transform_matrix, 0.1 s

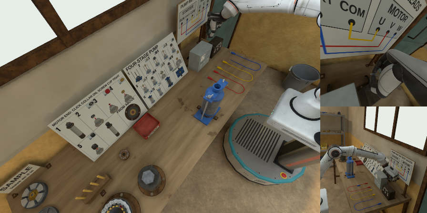R 811 -99 150, 12 8 -99, 69 -73 2, 1, tips 25 51 154, 26 82 156, 9 64 89, -14 61 80, -31 59 72. Base. Camera 371 864 802, 40 -36 -84, -75 -66 -8
matrix: 0.717 0.687 0.116 0.811 0.682 -0.727 0.084 -0.099 0.142 0.019 -0.990 0.150; gripper: 0.001; thumb: 0.025 0.051 0.154; index: 0.026 0.082 0.156; middle: 0.009 0.064 0.089; ring: -0.014 0.061 0.080; little: -0.031 0.059 0.072
base: 0.000 0.000 0.000

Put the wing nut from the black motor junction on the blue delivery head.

matrix: 0.724 0.682 0.103 0.809 0.679 -0.731 0.064 -0.100 0.119 0.024 -0.993 0.153; gripper: 0.000; thumb: 0.025 0.055 0.152; index: 0.027 0.077 0.154; ring: -0.014 0.061 0.079
